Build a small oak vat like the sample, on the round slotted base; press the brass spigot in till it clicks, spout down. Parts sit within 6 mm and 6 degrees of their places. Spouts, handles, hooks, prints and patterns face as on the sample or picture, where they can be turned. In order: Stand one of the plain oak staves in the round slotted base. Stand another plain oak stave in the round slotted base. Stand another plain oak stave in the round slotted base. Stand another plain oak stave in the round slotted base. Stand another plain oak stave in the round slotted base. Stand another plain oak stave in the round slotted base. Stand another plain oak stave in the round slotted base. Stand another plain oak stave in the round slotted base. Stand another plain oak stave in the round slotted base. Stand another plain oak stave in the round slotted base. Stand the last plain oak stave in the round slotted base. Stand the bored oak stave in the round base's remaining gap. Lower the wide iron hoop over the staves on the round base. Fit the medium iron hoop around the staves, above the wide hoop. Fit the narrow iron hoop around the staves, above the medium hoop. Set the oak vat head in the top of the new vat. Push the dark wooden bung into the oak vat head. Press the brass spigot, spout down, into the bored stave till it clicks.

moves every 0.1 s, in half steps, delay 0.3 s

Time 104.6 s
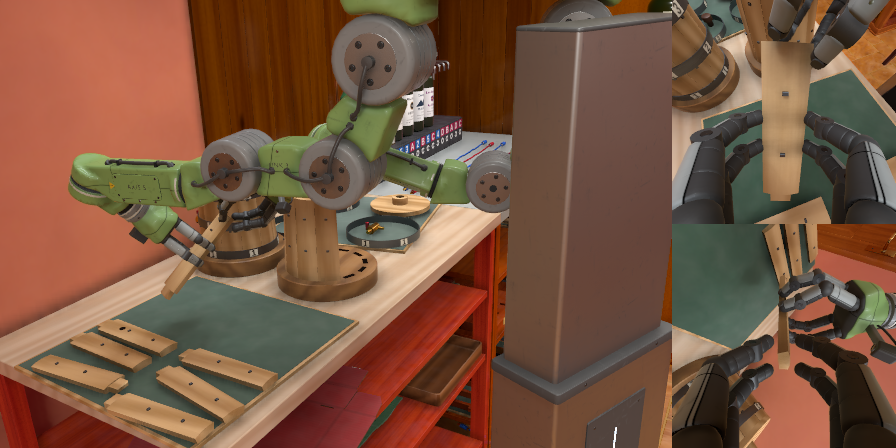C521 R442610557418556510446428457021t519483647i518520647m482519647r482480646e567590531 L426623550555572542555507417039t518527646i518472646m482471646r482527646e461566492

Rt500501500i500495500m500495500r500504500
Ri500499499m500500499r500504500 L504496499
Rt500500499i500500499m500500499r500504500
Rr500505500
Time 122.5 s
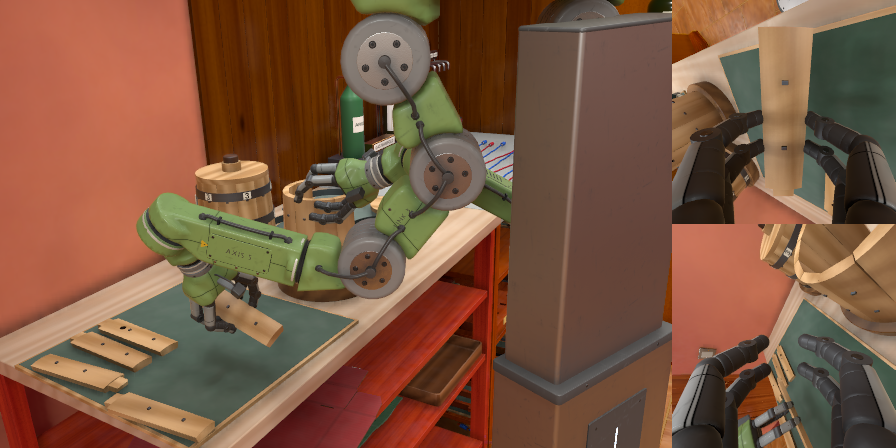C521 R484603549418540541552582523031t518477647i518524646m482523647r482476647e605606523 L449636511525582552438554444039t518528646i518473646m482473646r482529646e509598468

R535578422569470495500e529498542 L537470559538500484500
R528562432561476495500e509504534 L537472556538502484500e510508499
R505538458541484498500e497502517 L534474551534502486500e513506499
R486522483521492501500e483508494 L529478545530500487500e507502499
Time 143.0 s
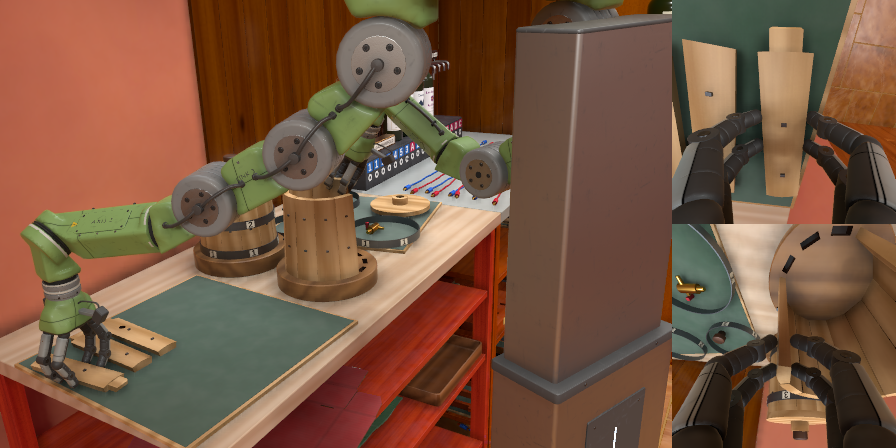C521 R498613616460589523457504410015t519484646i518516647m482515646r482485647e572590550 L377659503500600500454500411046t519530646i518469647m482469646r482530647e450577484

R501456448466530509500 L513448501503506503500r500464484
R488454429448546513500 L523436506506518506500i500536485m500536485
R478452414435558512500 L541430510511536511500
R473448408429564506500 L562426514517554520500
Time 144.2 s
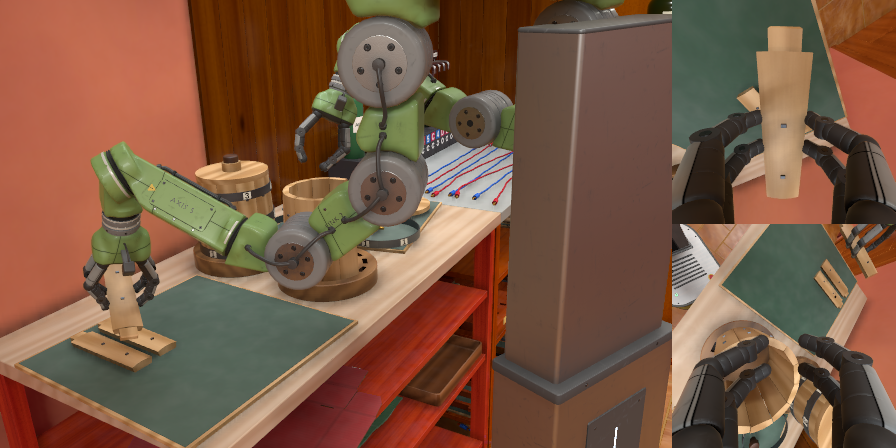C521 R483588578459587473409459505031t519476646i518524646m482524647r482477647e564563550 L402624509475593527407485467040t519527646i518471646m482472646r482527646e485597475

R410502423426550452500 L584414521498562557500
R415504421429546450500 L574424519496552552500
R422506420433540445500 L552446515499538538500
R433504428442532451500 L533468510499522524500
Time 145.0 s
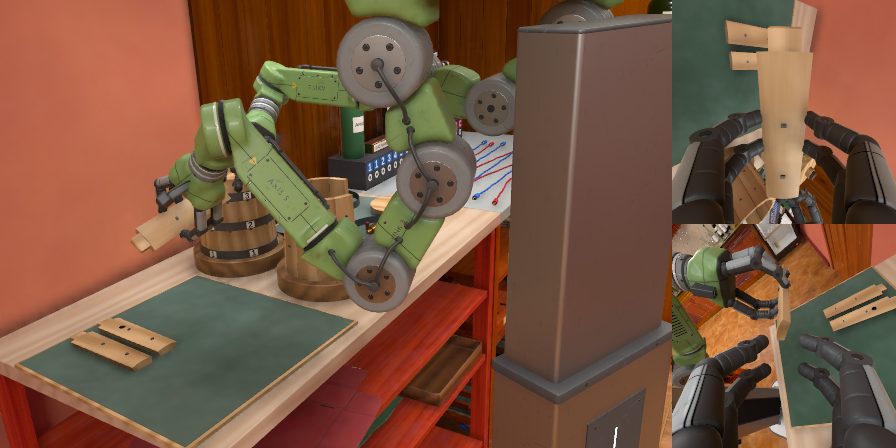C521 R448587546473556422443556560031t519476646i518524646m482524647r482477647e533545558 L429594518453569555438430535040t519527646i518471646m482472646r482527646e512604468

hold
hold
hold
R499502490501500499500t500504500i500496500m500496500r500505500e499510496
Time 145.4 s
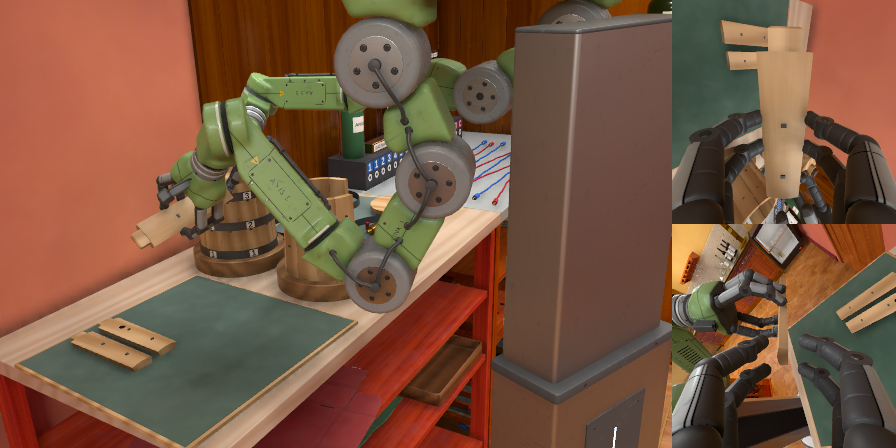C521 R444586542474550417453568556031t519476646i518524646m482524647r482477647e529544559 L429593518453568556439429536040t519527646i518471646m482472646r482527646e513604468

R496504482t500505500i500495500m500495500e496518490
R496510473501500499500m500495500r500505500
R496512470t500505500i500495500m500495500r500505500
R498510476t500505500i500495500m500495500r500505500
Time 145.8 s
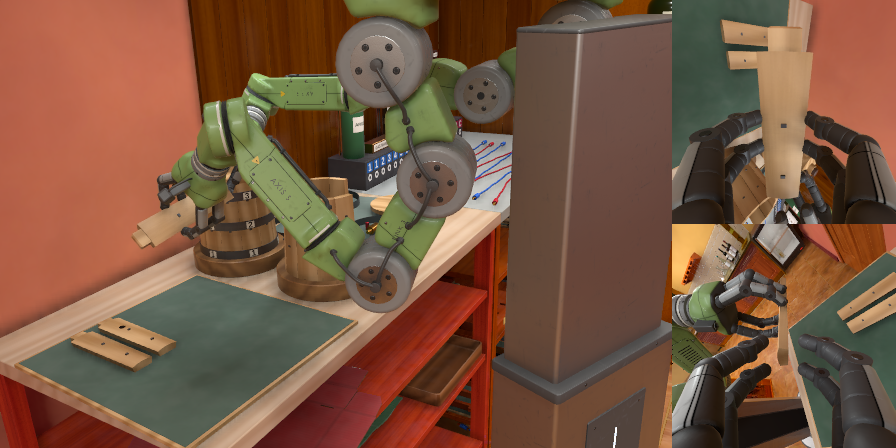C521 R444587542474550417453568556030t519477646i518523646m482523647r482477647e528544558 L429593518453568556439429536040t519527646i518471646m482472646r482527646e512604468

R501506487t500505500i500495500m500495500r500505500
Rt500505500i500495500m500495500r500505500
R504500499t500505500i500495500m500495500r500505500
Rt500505500i500495500m500495500r500501500
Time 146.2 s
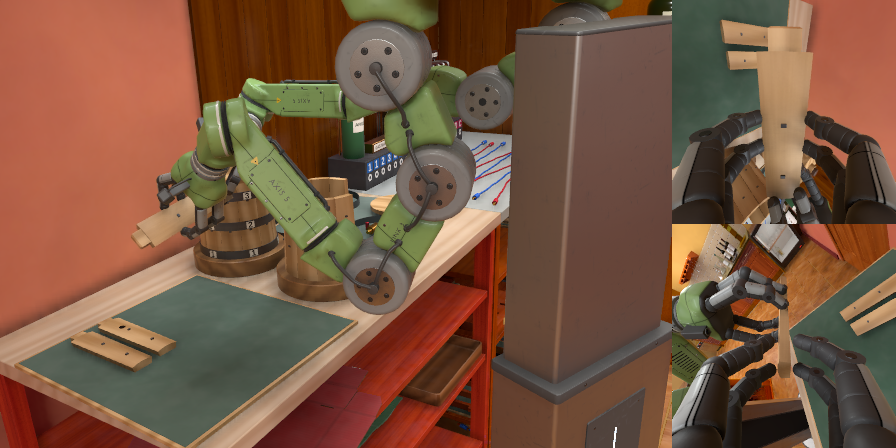C521 R442589537474550418454568556017t519484646i518517646m482517647r482484647e528548556 L429593518453568556439429536040t519527646i518471646m482472646r482527646e512604468

Rt500504498i500493497m500493497r500507497
Rt500513493i500480490m500479490r500521490
Rt500522487i500468481m500468481r500533480
Rt500524486i500466479m500466479r500536478
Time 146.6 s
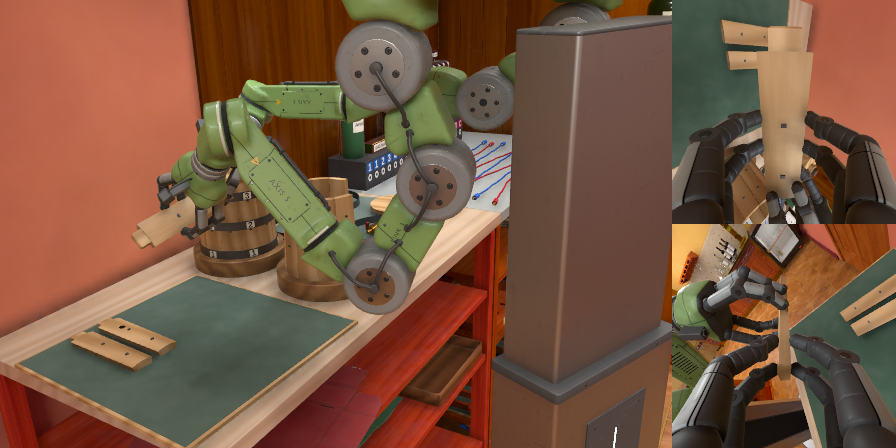C521 R442590536474550418454568556009t519488647i518513647m482513647r482487647e528548555 L429593518453568556439429536040t519527646i518471646m482472646r482527646e512604468

Rm500466479
Rr500534479
hold
R506498500
R508496500
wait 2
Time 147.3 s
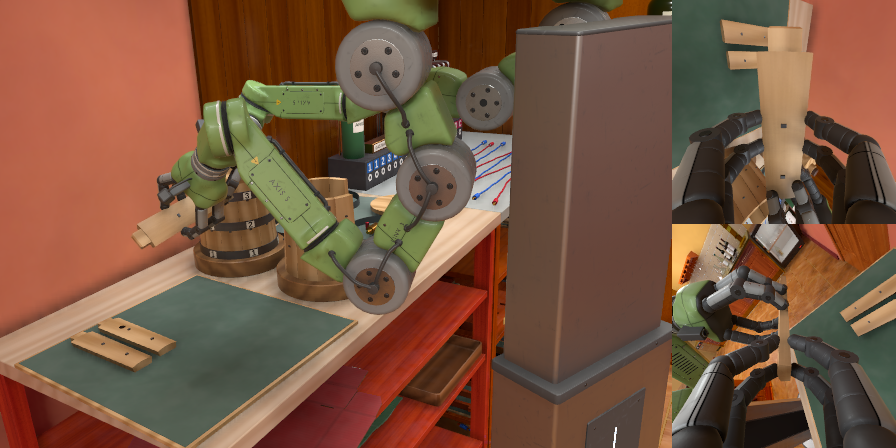C521 R442590536474550418454568556005t519490645i518512646m482512646r482489646e528548555 L429593518453568556439429536040t519527646i518471646m482472646r482527646e512604468

Lr500465486
hold
Lt500487496i500520494m500519494r500481494
R504496501 L501498499t500499500i500501500m500501500r500499500
Re499506501 L504494496t500501500i500499500m500499500r500501500
R506496500 L507492493t500501500i500499500m500499500r500501500
R513500504506498503500 L511488486t500502500i500499500m500499500r500501500
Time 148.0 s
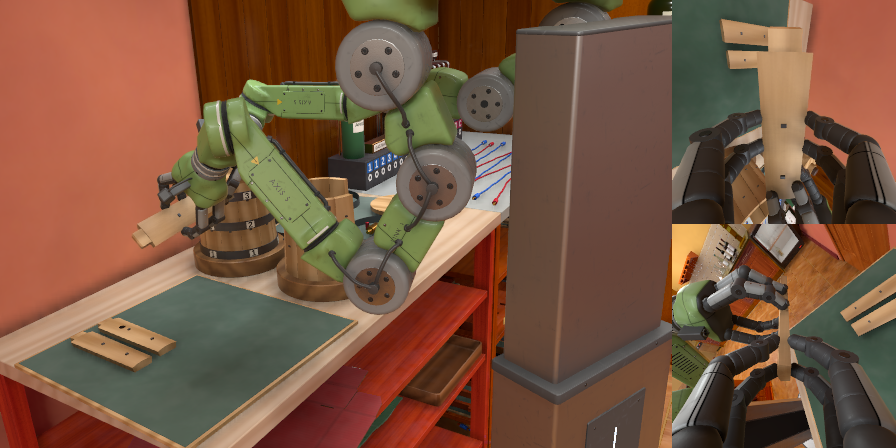C521 R442589536474550418454568556005t519490645i518512646m482511646r482489646e528548555 L430593518453568556439429536041t519528646i518471646m482472646r482527646e512604468

R523506514511496508500 L515480482501498499500t500502500i500498500m500499500r500502500
R543522531523492517500 L508486483500494494500t500503500i500497500m500498500r500503500
R565538545536486527500 L497506492500490486500t500503500i500498500r500503500
R587552555547480532500 L479526502501480476500m500498500r500503500
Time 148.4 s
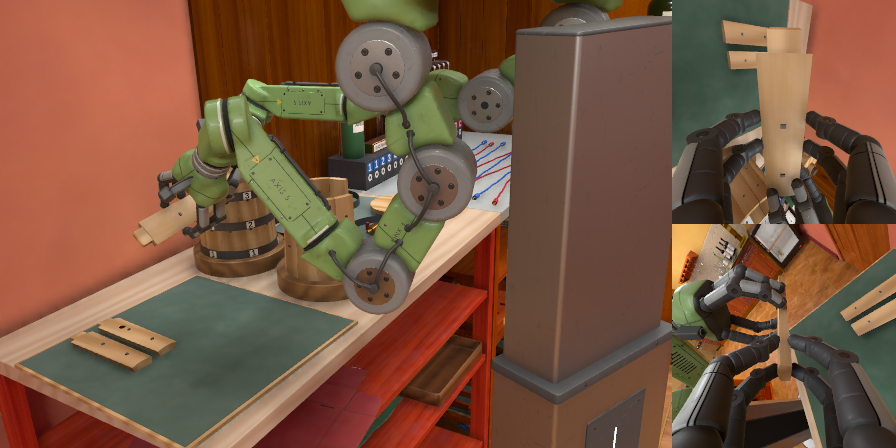C521 R443589536474551418453567557005t519490645i518512646m482512646r482489646e529550555 L430592517453568556439429536046t519530646i518468647m482469646r482530646e512604468

R599558556551478534500e589582478 L463544506503470466500
R606558552551476531500e593586471 L452558506501462459500t500501500
R611554542550476527500 L445562505500458458500
R615546532548476522500 L443566506498454459500
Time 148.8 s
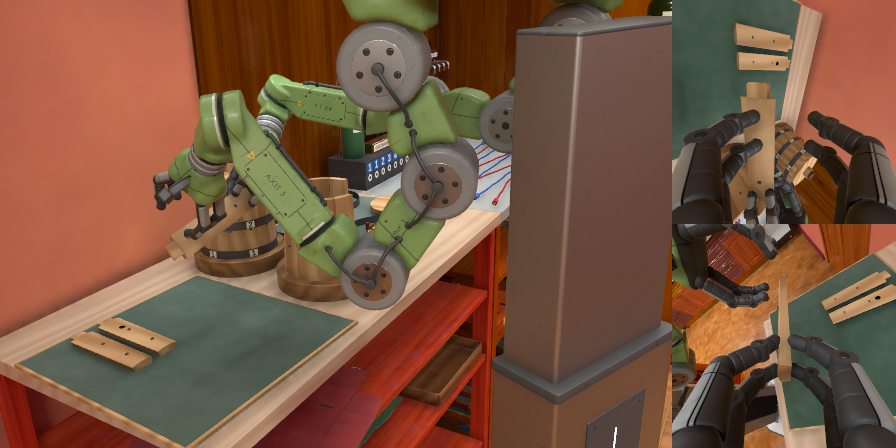C521 R454597545471565429438544565005t519490645i518512646m482511646r482489646e541560553 L429593515456572553430435530051t519533646i518466646m482467646r482533646e510602469

R618536520547476518500 L442566507497452460500
R617522515544476512500 L443566506496450462500
R616512511541476507500 L443566506493448465500
R610502511540476503500t499522488i500466479m500466479 L443568509490446465500
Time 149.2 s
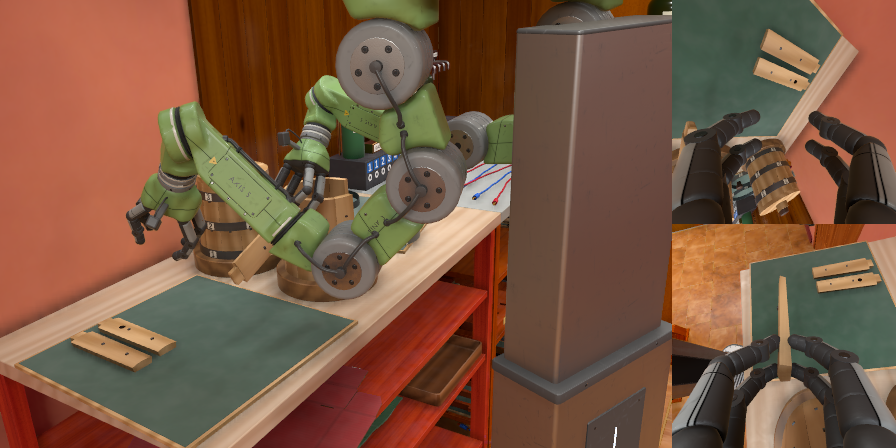C521 R476609555466580451423506563005t519490645i518512646m482511646r482489646e561576546 L418606516466584542409460506052t519534646i518466646m482467646r482534646e499599472

R603494512538474498500 L442566510490446468500
R591488519538470496500 L441566509487446470500
R575482529538468493500e528504480 L442568507486444472500
R555480543541462493500 L442568507484444476500
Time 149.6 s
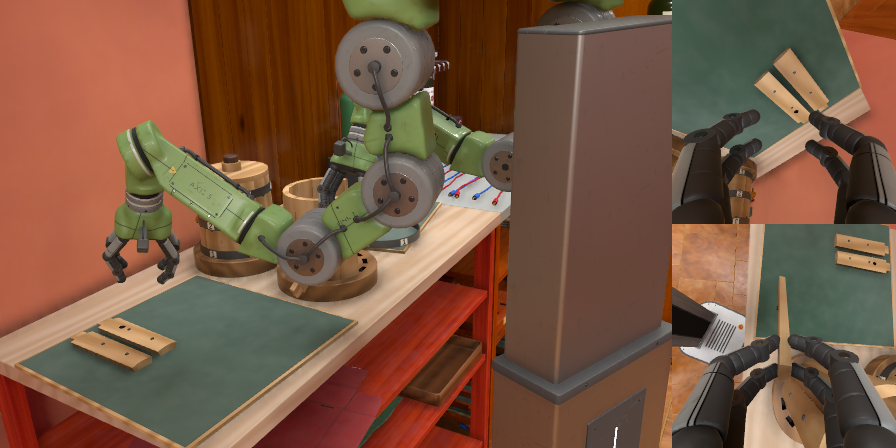C521 R499612558466590472414483549005t519490645i518512646m482511646r482489646e580583535 L406621517478594527405485474052t519534646i518466646m482467646r482534646e486595478

R539478558544458490500 L445566507484446479500
R522478575547452490500 L451554507484454485500
R506482590549448490500e475500520 L463544506487462487500
R494486603552446490500 L477532503490474493500
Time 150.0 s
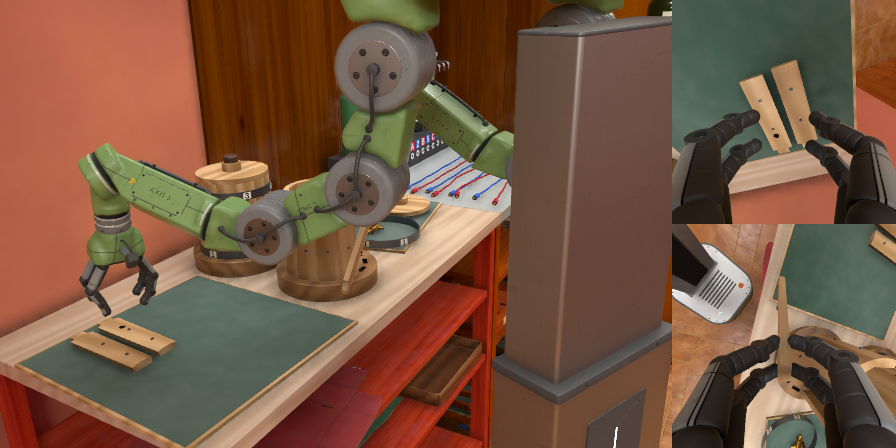C521 R515609565472596491406475522005t518490645i518512646m482511646r482489646e587584530 L394635519491599512420500440052t519534646i518466646m482467646r482534646e471589485

R485488612556444488500 L489524500494486497500
R484490610555446487500 L497516500497494500500
R486494599549454487500e472536526 L501510499e496496504
R485500572538466490500e489514511 L503504500e500502500
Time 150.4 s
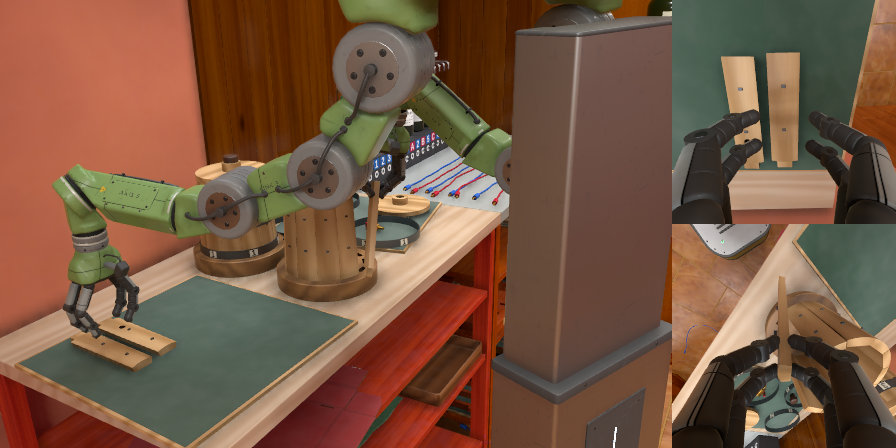C521 R516606584478596515404481480005t518490645i518512646m482511646r482489646e583586534 L386645520500600501440501420052t519534646i518466646m482467646r482534646e458580490

R478504540525480494500e497500503 Le500502500
R473504516513490499500
R473504504
R482504502
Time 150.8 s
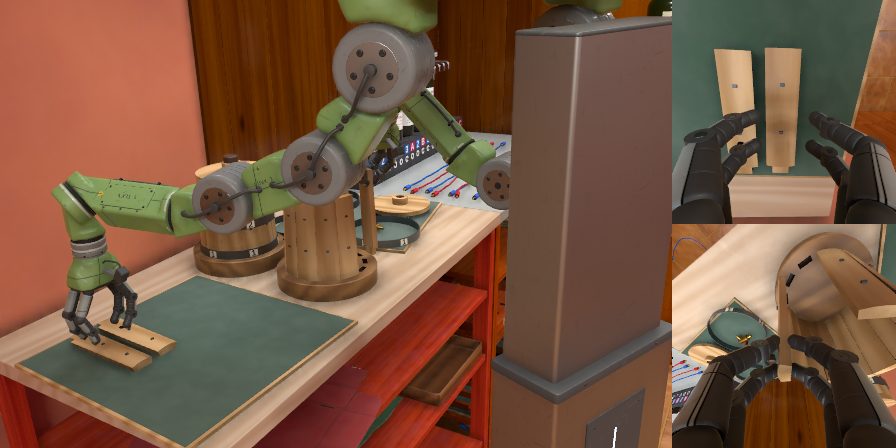C521 R513605604477589539415501447005t518490645i518512646m482511646r482489646e577592539 L385648520500600500442500419052t519534646i518466646m482467646r482534646e457579491

R492502500
hold
Re486516509
Re486516509
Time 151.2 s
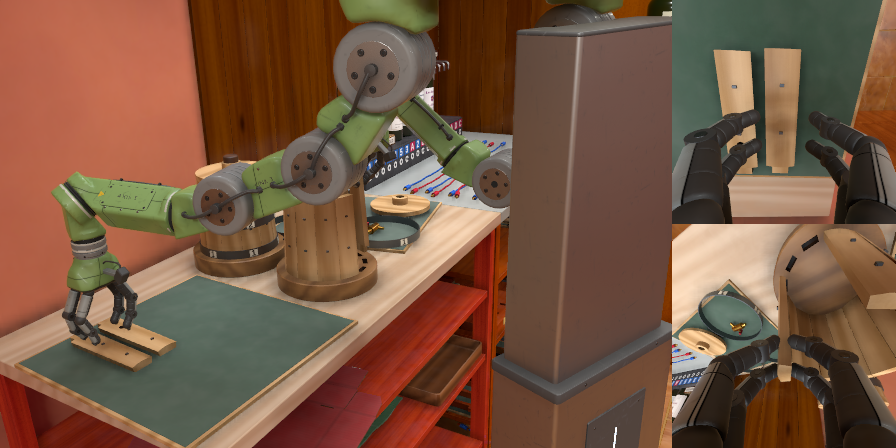C521 R507606606476587543417505444005t518490645i518512646m482511646r482489646e575591540 L385648520500600500442500419052t519534646i518466646m482467646r482534646e457579491

hold
hold
hold
hold
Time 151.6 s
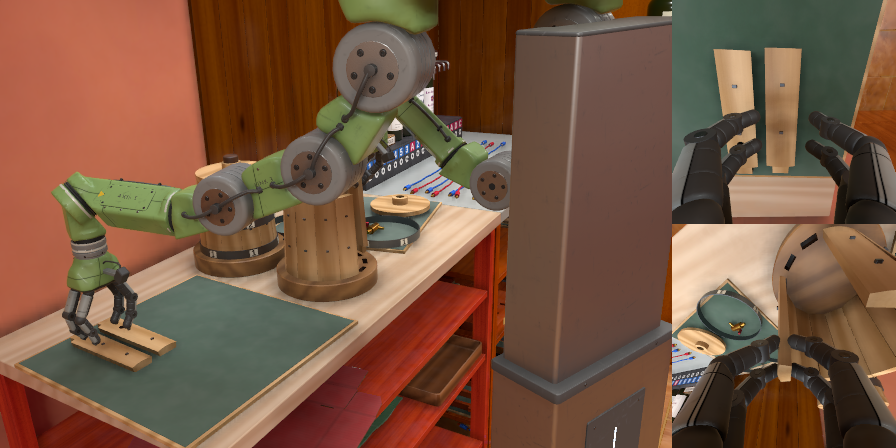C521 R507606606476587543417505444005t518490645i518512646m482511646r482489646e574593541 L385648520500600500442500419052t519534646i518466646m482467646r482534646e457579491

hold
L506496497
hold
hold
hold
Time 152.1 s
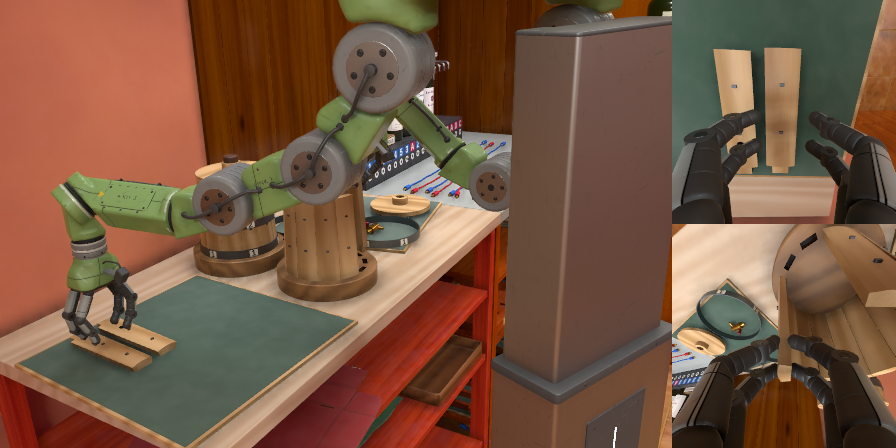C521 R507606606476587543417505444005t518490645i518512646m482511646r482489646e574593541 L385648520500600500442500419052t519534646i518466646m482467646r482534646e457579491

R497504509499500499500 L501512499
R493510513497500500500 L501530499
R494516511 L504542499
R499520504 L503540500501500501500
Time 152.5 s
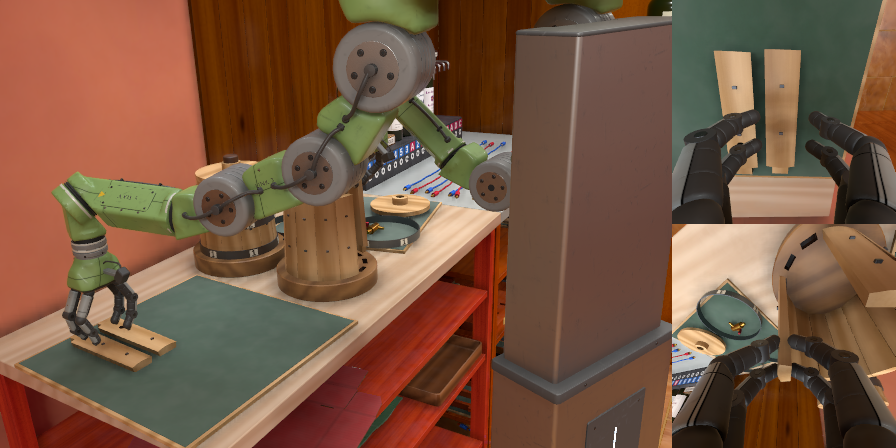C521 R507606607476587543417505444005t518490645i518512646m482511646r482489646e574593541 L385648520500600500442500419052t519534646i518466646m482467646r482534646e457580491

R503524500 L504534499
R506528497 L504524499
R504532499 L504512499
R503534500 Lm500499500
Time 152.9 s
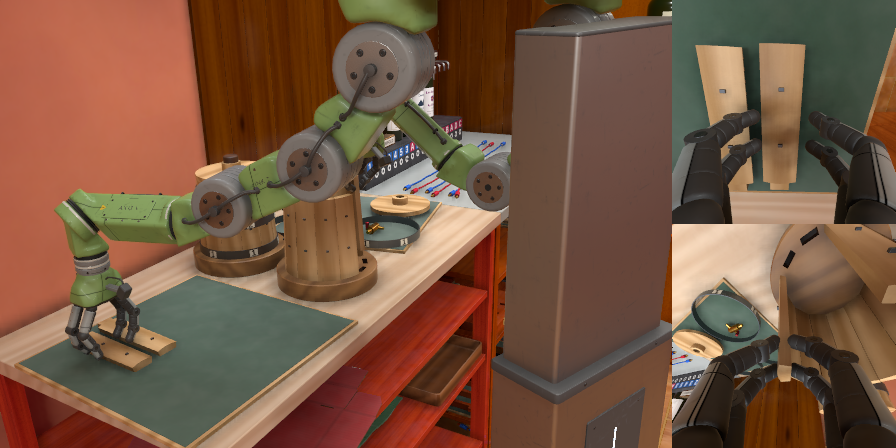C521 R505609609476588542417504444005t518490645i518512646m482511646r482489646e573593542 L385657520500600500442500419052t519534646i518466646m482467646r482534646e456580491

R503528500
hold
hold
hold
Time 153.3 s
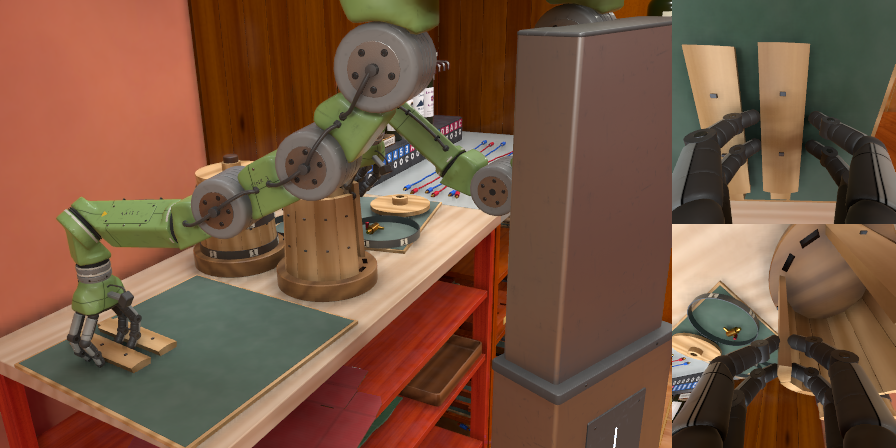C521 R505613608476587542417504444005t518490645i518512646m482511646r482489646e574595541 L385659519500600500442500419052t519534646i518466646m482466646r482534646e456581491

hold
hold
L500500503
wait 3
R504514501t500511495i500481491m500481491r500518492 Lt500496500i500505500m500505500r500496500
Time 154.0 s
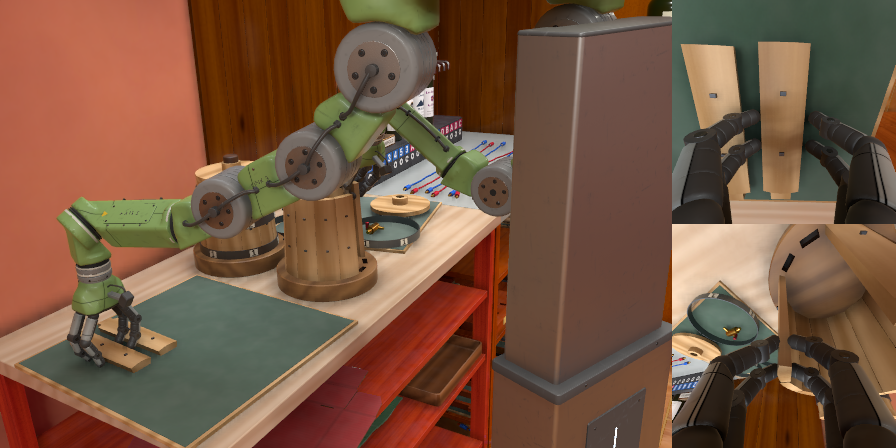C521 R505613608476587542417504444005t518490645i518512646m482511646r482489646e574595541 L385659519500600500442500419052t519534646i518466646m482466646r482534646e456581491

R504512501t500501500i500499500m500499500r500501500 Lm500510500
R504510501t500499500i500501500m500501500r500499500 L501498501t500496500m500505500r500496500
R503506500500500500500t500499500i500501500m500501500r500499500 Lt500496500i500505500m500504500r500496500
R503504500t500498500i500501500m500501500r500499500 Lt500501500i500505500m500499500r500500501
R503496497t500497500i500502500m500502500r500498500 L503498500i500505500r500501500
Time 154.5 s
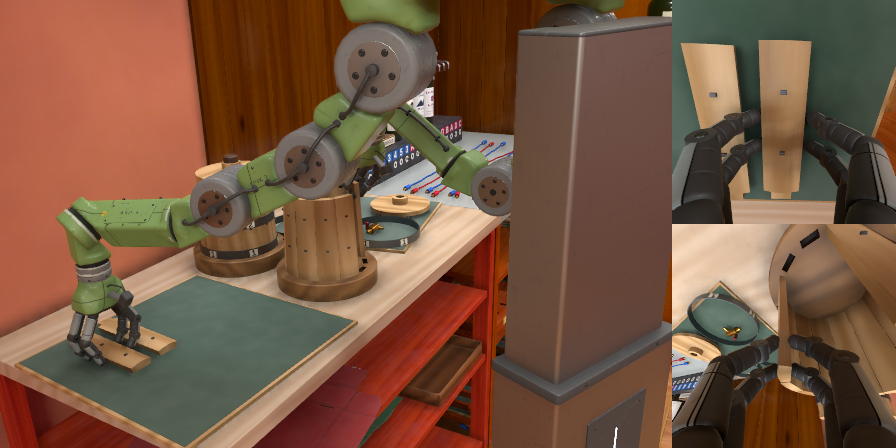C521 R506613608476587542417504444007t518489646i518512646m482512646r482488646e574595541 L385659520500600501442500419048t519531646i518467646m482469646r482532646e455580492

R508482491t500490500i500509500m500509500r500490500 Lt500494499i500508499m500508499r500492499
R510468484t500490500i500510500m500510500r500490500 L504496499t500483495i500522493m500523493r500477493
R510458476497504503500i500507500m500507500 L503486497t500474491i500534486m500535486r500464486
R503456469490512507500t500497501r500497500 L504474499t500473490i500537483m500537483r500463484
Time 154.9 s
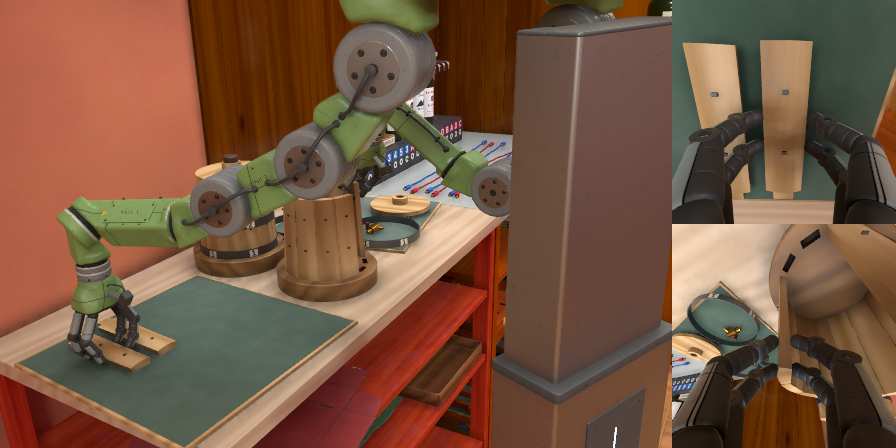C521 R506614608476587542417504444012t518487646i518515646m482515646r482486646e575596540 L385659520500600500442500419045t519531646i518471647m482470647r482532647e455580491

R487460459477530514500e476474510 L507458501501498501500t500475491m500537484r500464485
R469464452463548520500 L513448504506494500500i500536484
R454464444453564522500 L527452513517480500500t500475491m500536485
R447466437446574520500 L545464520527468498500
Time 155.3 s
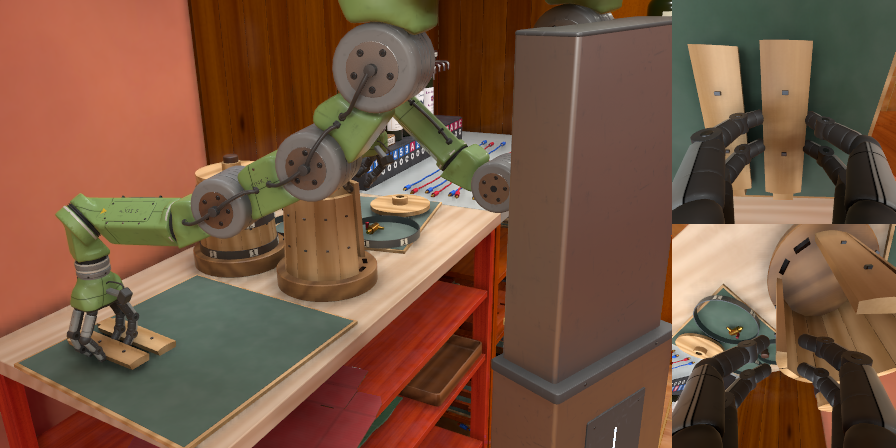C521 R506606604475588541415501447030t518477646i518523646m482523646r482477646e575593540 L385657520500600500442500419039t519528646i518473646m482473646r482529646e456581491

R442470431445578519500e477454509 L564466526538456496500e563550464
R437480433444580517500 L574460531547448490500
R430494434441580515500 L581458535552444484500
R423506435439582513500 L581456538554444480500
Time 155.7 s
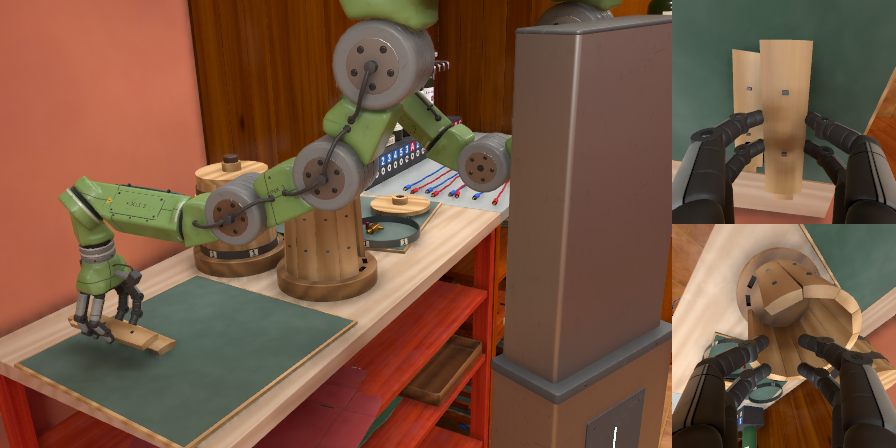C521 R497599592476594523403478489031t518477647i518523646m482523646r482477646e568582542 L390648523499599511453509412039t519528646i518473646m482473646r482529646e463584488

R418524438436582510500 L581460538552446476500
R415534441435580509500 L579460539552450470500
R412540444432578506500 L579462539554454466500
R412544447431576502500 L579462539555456461500
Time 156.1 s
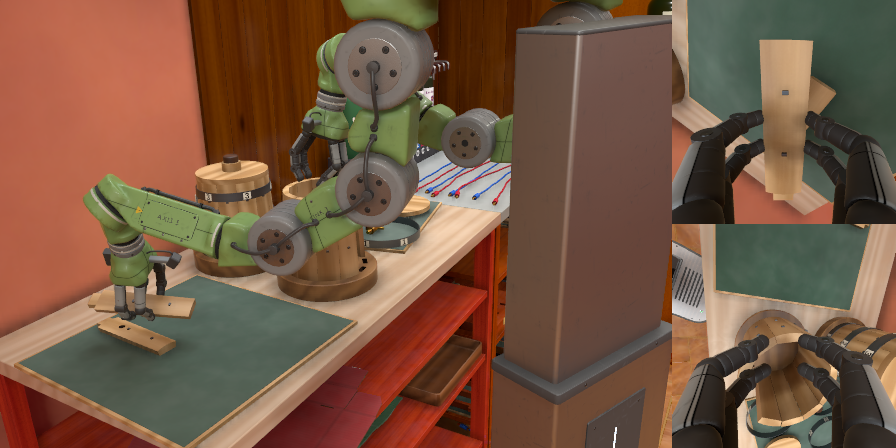C521 R483598578473596499417477551031t518477647i518523646m482523646r482477646e560572544 L405640530497590543489542410039t519528646i518473646m482473646r482529646e480593479

R416542451429572498500 L577464536551462460500
R425536454433564493500 L570466532546468462500
R445526465448548493500 L552474524537478471500
R466516478466532495500 L533484515525486480500
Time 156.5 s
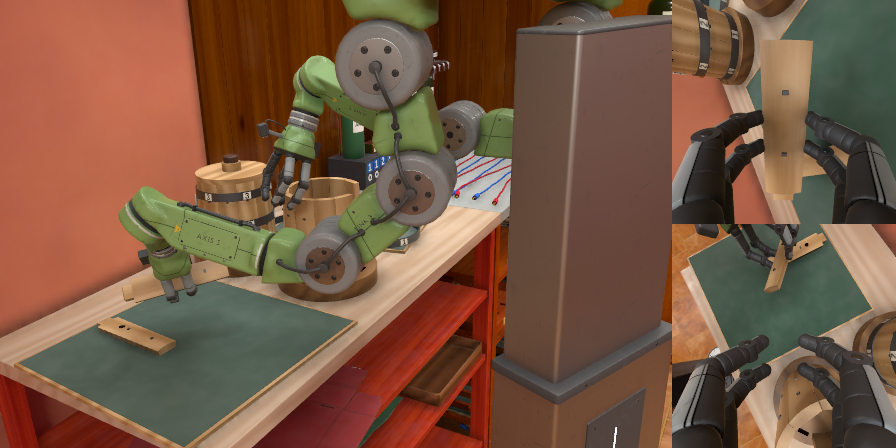C521 R464605565463589472459511590031t518477647i518523646m482523646r482477646e553569547 L421631539495570571529569434039t519528646i518473646m482473646r482529646e497598473

R486508492483516497500 L517490508513494490500
hold
hold
hold
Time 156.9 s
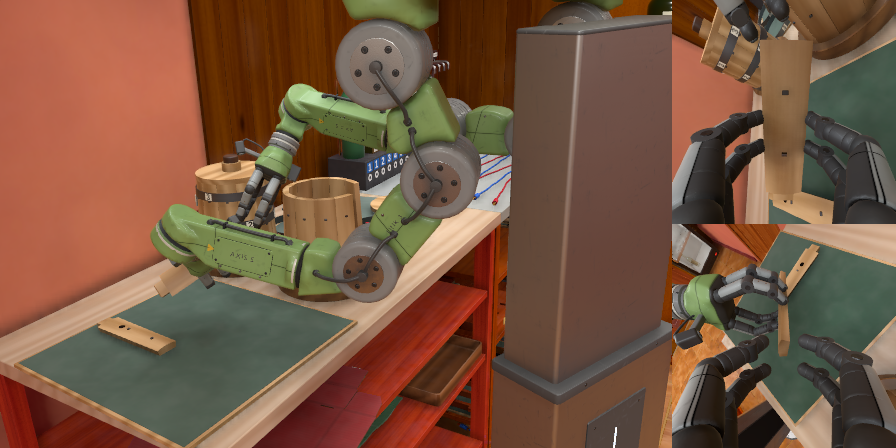C521 R452611557455577455492547588031t518477647i518523646m482523646r482477646e548568549 L431626545494551586554574460039t519528646i518473646m482473646r482529646e509600469

R503498500
hold
L503498497
L504500496
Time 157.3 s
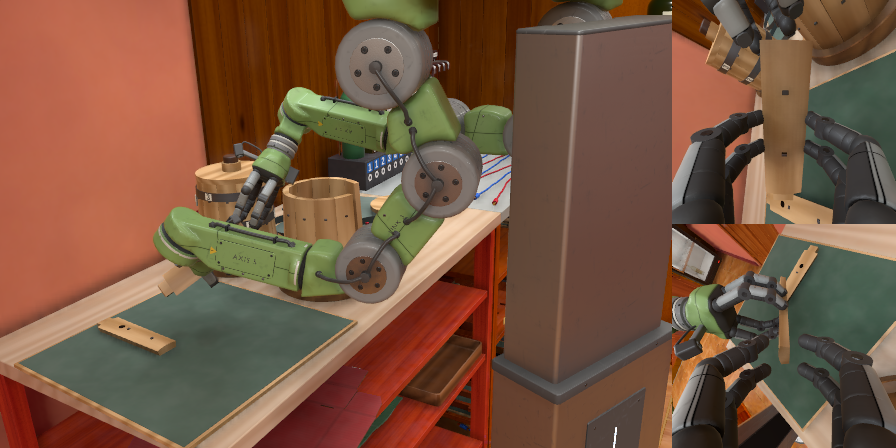C521 R451611557454576454495549587031t518477647i518523646m482523646r482477646e548568549 L432625545494550587555574461039t519528646i518473646m482473646r482529646e509600469

hold
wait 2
R499508493t500505500i500496500m500495500r500504500
R493516487499500499500
R489522483t500505500i500496500r500504500
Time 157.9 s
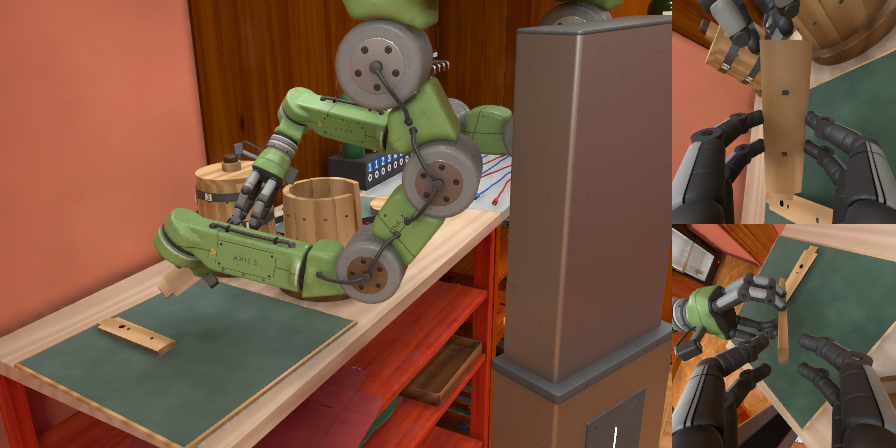C521 R451611557454576454495549587031t518477647i518523646m482523646r482477646e548568549 L432626545494550587555574461039t519528646i518473646m482473646r482529646e510600469

R487524482500498500500t500505500i500496500m500495500r500504500
R491518486t500505500i500496500m500495500r500504500
R497510492t500505500i500496500m500495500r500504500
R500502497t500505500i500496500m500495500r500504500
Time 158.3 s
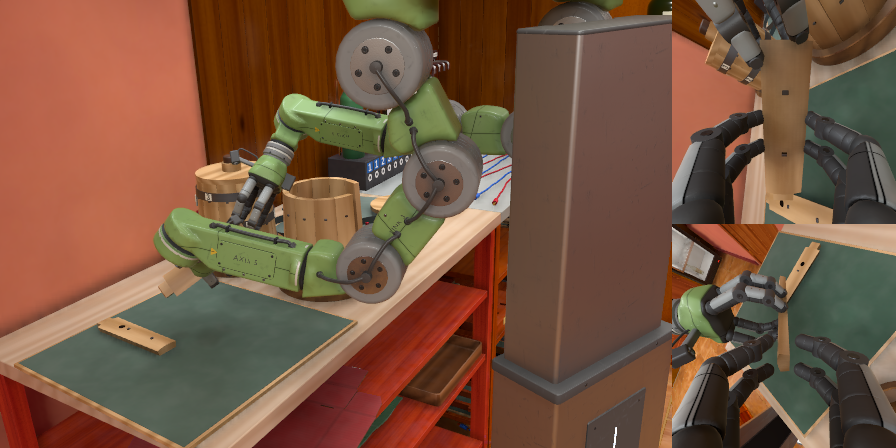C521 R449615554455576453495550587021t518482647i518520646m482519646r482481646e546568549 L432626545494550587555574461039t519528646i518473646m482473646r482529646e510600469

Rt500505500i500496500m500495500r500504500
Rt500501500i500496500m500501500r500504500
Rt500500499i500496500m500501499r500504500
Ri500501500r500502500
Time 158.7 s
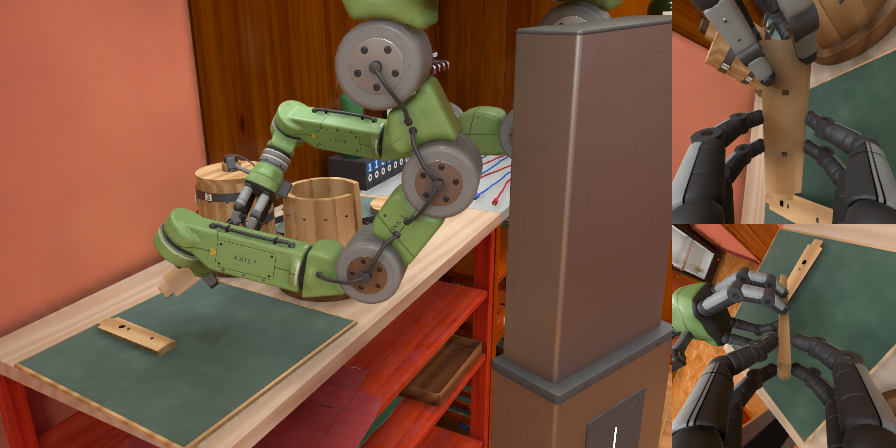C521 R447617553455576453494550587011t518488647i518515646m482514647r482485646e545569548 L432626545495550587555574461039t519528646i518473646m482473646r482529646e510600469

Rt500512495i500487494m500484494r500512494
Rt500521490i500474486m500472486r500525486
Rt500527486i500465479m500464479r500534479
Lt500481494i500528490m500528490r500472491
Rt500525486 L503496500t500493498i500510498m500510498r500490498
R507496501501500499500 L504494499t500501500i500499500m500499500r500500501
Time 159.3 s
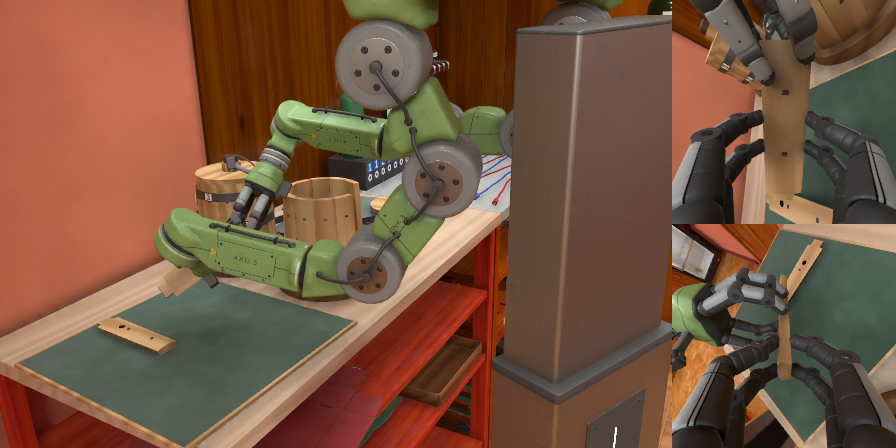C521 R447617553455576453494550587006t518490646i518512646m482512646r482489646e545569548 L432626545495550587555574461039t519528646i518473646m482473646r482529646e510600469

R516494507507496499500 L504492493t500501500m500499500r500501500
R527492513516490501500 L503490483t500501500i500499500m500499500r500501500
R548486525528478500500 L500486475t500501500i500499500m500499500r500501500
R567478532538468498500 L498484470497502503500t500502500i500497500m500497500r500501500
R581470532544458498500 L491494477490506510500t500503500i500496500m500496500r500502500
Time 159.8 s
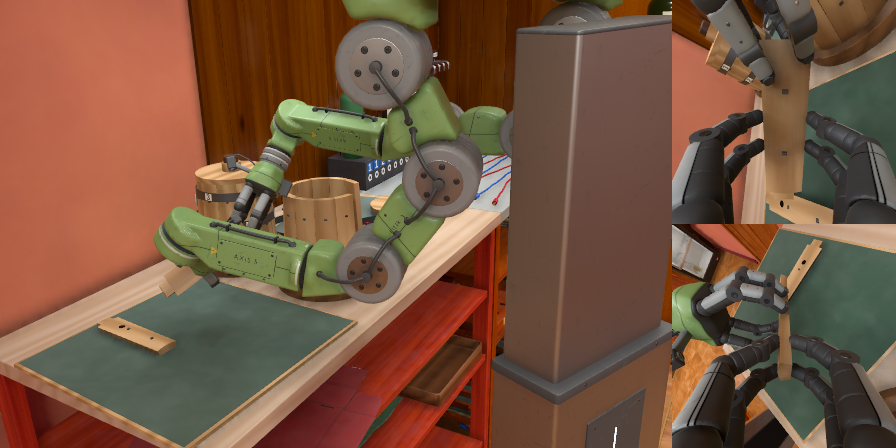C521 R448617553456577454493548587006t519491646i518512646m482512646r482489645e545569548 L432625545495550587555574461044t519530646i518471646m482471646r482531647e510600469

R588470525545452497500 L482506487480512517500i500496500m500496500
R598468515545448494500 L469516495469520526500
R605468505544446493500 L458520495463526531500r500501500
R613468499544442493500 L452524495459532533500
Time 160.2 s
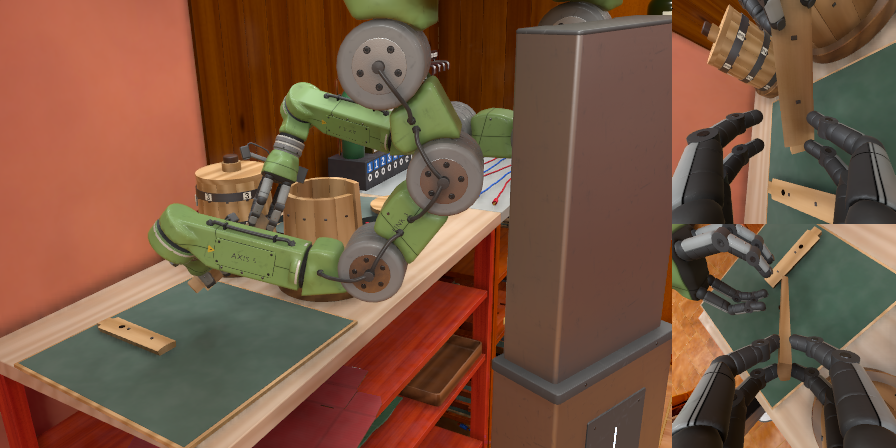C521 R460613559464587466475526593006t519491646i518512646m482511645r482489645e551569546 L431623540495552585553574458048t519532646i518468646m482469646r482532646e509599469

R619468496544440493500e566524461 L452526495456534533500t500501500e459490516
R620472503544440493500 L452526495456536530500
R617478515544440490500 L453526493456538527500
R605484533547442484500 L450522496456542524500
